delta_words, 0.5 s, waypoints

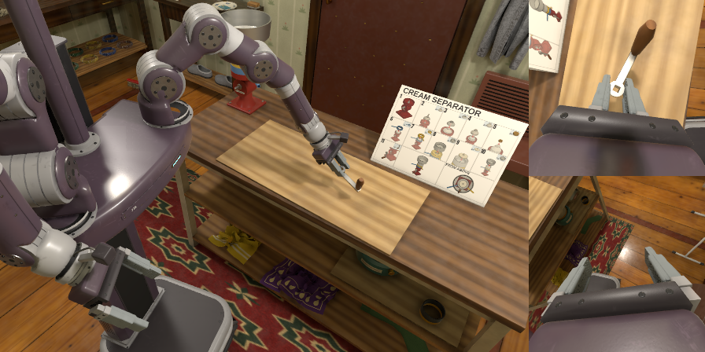R -210 624 349, 68 73 -1, -1 0 -100, 94. L 274 828 938, 60 79 -12, -56 32 -76, 25. Base. Camera 933, 1 68 74, 100 -1 0

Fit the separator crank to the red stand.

R right 0 tipaway 0 L left 97 up 19 away 178 tipaway 21 cw 14 tipright 2 close 10 B500500500
